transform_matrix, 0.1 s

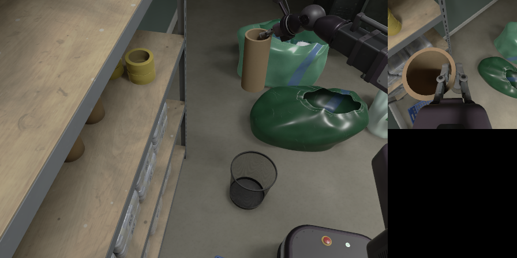R 540 526 1134, 46 60 -65, 79 -61 0, 11. Camera -421 604 1743, 62 11 -77, 19 -98 2
matrix: 0.399 0.792 0.463 0.540 0.515 -0.611 0.601 0.526 0.759 -0.001 -0.651 1.134; gripper: 0.011

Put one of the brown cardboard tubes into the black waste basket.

matrix: 0.453 0.747 0.487 0.560 0.505 -0.665 0.551 0.475 0.735 -0.004 -0.678 1.130; gripper: 0.000
